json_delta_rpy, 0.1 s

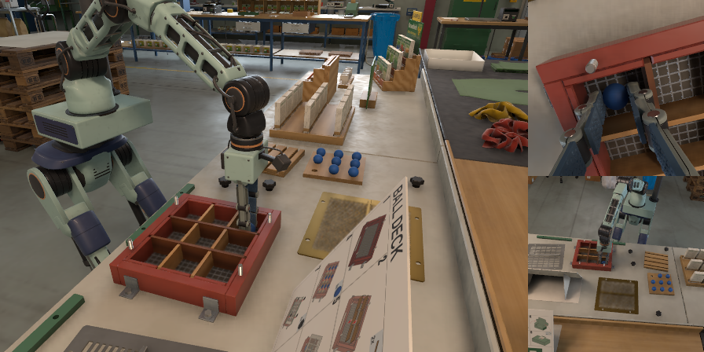R 657 -101 41, 0 0 -100, 23 -97 0, 28. Base. Camera 1030 -649 500, -46 76 -46, 85 52 0

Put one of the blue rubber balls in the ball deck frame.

{"arm": {"rotation": {"roll": 0.2, "pitch": 0.0, "yaw": 0.0}, "grip": 0.28}}
